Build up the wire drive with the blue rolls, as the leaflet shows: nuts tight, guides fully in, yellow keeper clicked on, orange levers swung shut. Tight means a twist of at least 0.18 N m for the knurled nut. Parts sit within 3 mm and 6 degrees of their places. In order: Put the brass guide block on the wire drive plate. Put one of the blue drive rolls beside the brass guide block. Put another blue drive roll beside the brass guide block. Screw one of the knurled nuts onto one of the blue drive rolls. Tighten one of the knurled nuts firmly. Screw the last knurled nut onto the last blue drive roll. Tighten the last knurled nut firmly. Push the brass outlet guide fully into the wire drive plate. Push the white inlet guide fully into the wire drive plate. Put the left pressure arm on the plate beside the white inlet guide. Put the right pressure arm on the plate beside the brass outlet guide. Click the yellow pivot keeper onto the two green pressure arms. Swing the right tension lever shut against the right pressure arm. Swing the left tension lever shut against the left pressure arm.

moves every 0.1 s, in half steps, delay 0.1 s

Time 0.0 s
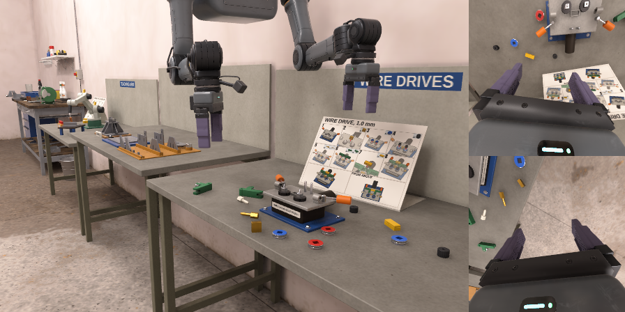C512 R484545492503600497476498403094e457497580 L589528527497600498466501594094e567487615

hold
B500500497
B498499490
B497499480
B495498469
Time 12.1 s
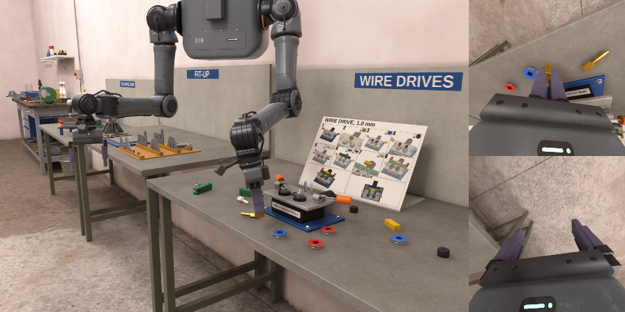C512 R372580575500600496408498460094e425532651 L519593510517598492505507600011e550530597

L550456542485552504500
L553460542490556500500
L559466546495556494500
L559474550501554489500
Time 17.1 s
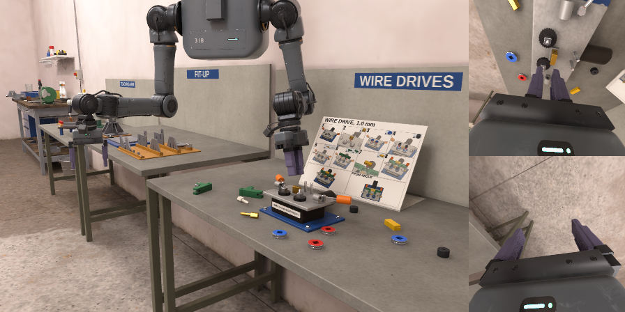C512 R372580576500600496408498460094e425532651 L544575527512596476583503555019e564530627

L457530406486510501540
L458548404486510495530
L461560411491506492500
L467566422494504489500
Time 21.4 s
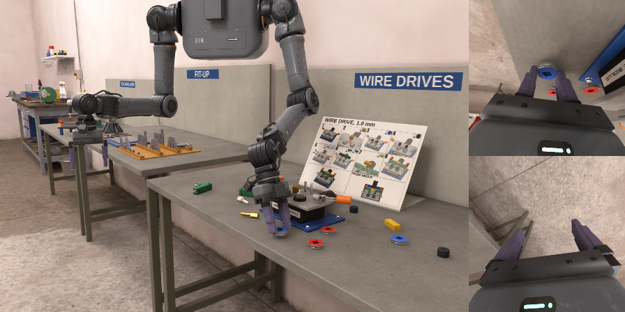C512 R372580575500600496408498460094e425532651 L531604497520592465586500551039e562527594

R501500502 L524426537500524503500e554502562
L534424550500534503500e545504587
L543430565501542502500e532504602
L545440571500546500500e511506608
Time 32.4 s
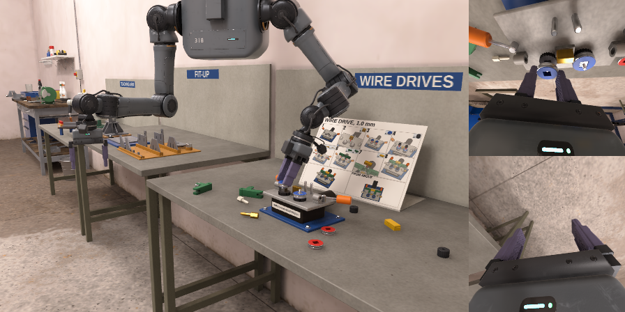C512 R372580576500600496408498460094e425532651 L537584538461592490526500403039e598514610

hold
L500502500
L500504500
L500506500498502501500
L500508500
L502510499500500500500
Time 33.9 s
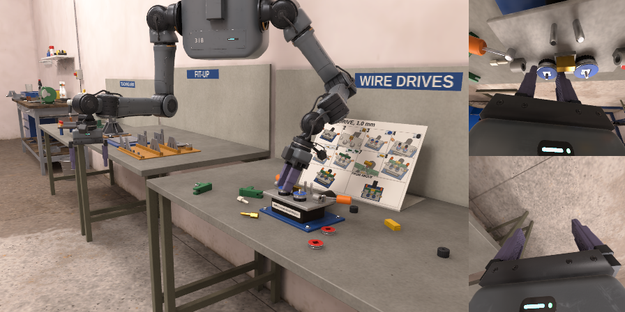C512 R373580576500600496408498460094e425532651 L537589538460591490525500403039e597515610

L500504500500500500511
hold
hold
hold
hold
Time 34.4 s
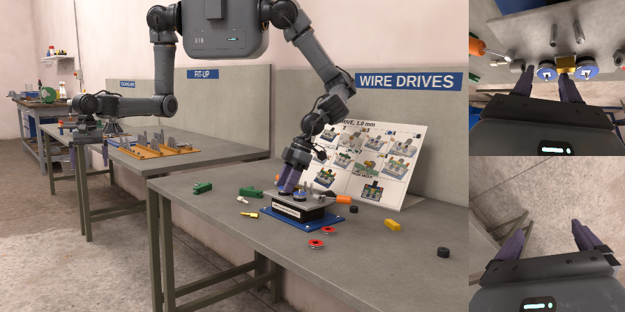C512 R372580576500600496408498460094e425532651 L537589538461591490525500403050e597515610

L500492500
L500480500
L500468500
L502456499
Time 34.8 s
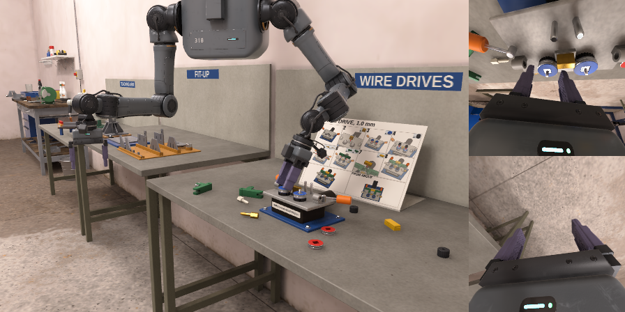C512 R372580576500600496408498460094e425532651 L537585538461591490525500403050e598514610

L500452500e529474485
L500462500e537466479
L500476500e526474482
Le512488493
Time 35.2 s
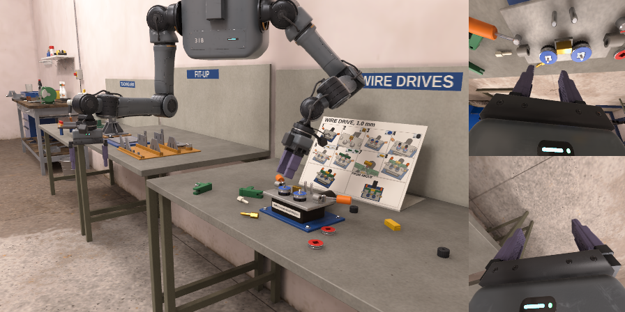C512 R373580575500600496408498460094e425532651 L537577538461591490525500403050e604508606

L498498501
hold
hold
B503496504
B509487516
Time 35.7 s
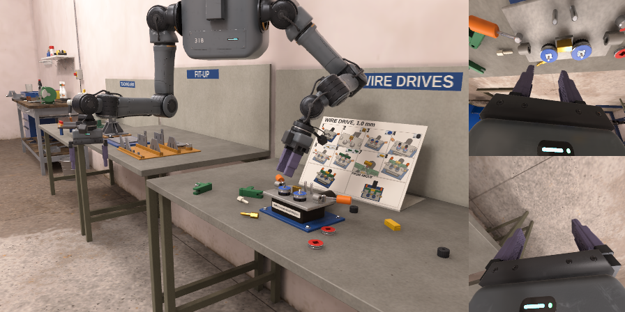C512 R373580575500600496408498460094e425532650 L537577538461591490525500403050e604508606

B518475532
B526465545
B531458553
B532457555
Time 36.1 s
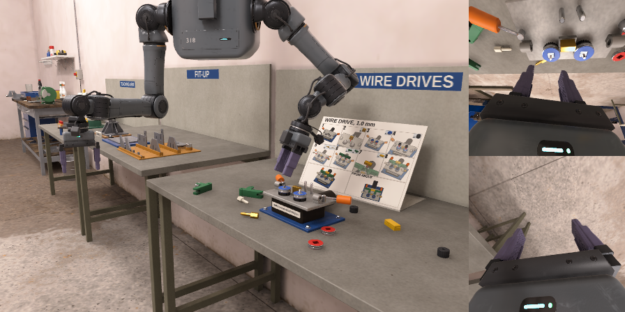C512 R367580558500600496413498450094e408532636 L534577539462591486535500406050e592508615

R499500498 B530460552
L502500499 B524467543
B516478529
B507490513
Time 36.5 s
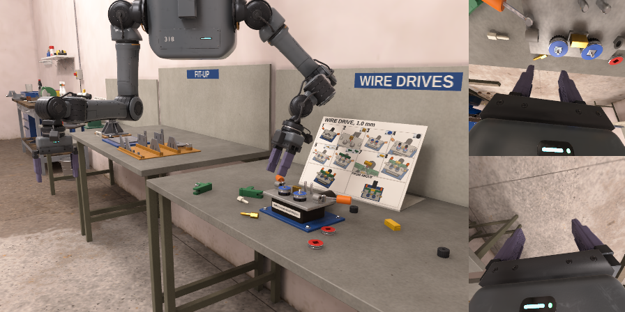C512 R361579533500600496422498438094e393532618 L529577538464591480549500413050e577508622

hold
hold
hold
hold
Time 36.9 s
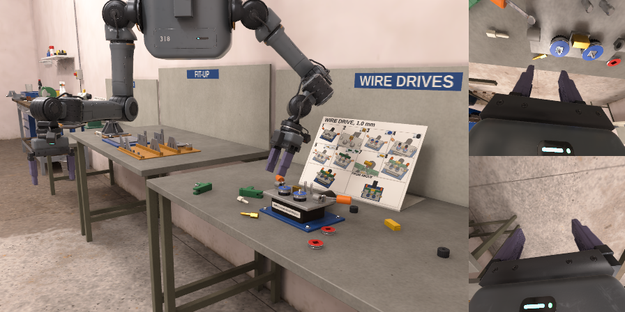C512 R362580532501600496422498437094e393532618 L530577539465591480550500413050e577508622

hold
hold
L513500501499498492503
L530500500498494484500
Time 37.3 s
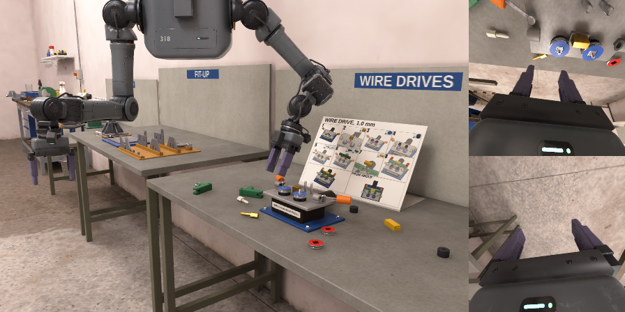C512 R361580532501600496422498437094e393532618 L530577539465592480550499413050e578507622

L555498501495490472500
L574498501492488460500
L591500505491488458503
L602504505494488459495
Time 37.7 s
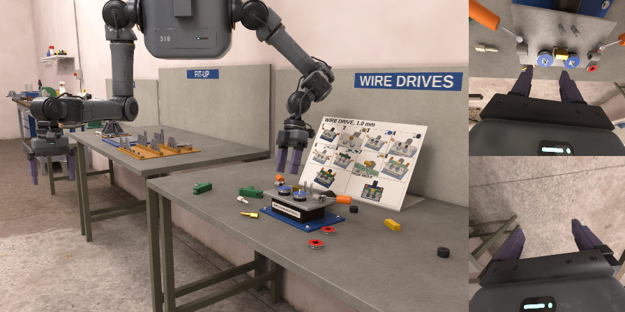C512 R361580532501600496422498437094e393532618 L544576539490596473554483418053e582503626

L611510506496488465500
L613514507501492476500
L613522511508496488505
L611530512516498498500
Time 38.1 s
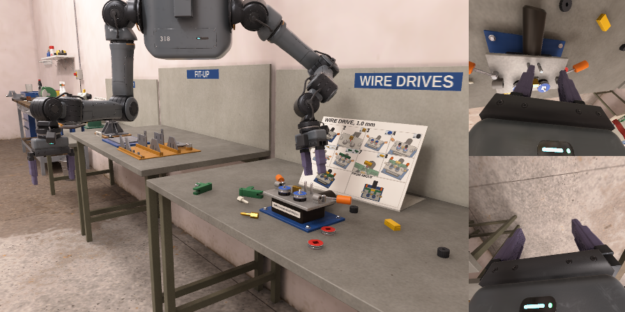C512 R361580532501600496422498437094e393532618 L568579540513595473554470422048e587495629

L602536511524498510500
L592540513529498518500
L571546514529498518500
L550548510523500514500
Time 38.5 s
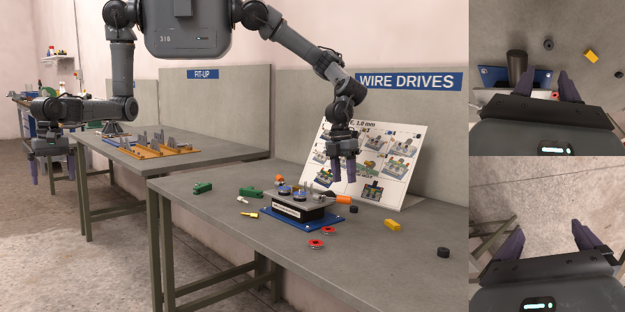C512 R362580532501600496422498437094e393532618 L590588543505599491557490418048e588495617

L525546507514500507500
L508538503505500502500
L501526502
L500516500
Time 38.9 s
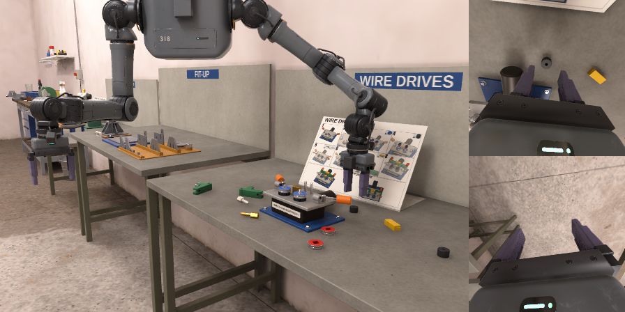C512 R361580532501600496422498437094e393532618 L595597544500600500557500418048e585498611

L502510499
L500506500
L500502500
hold
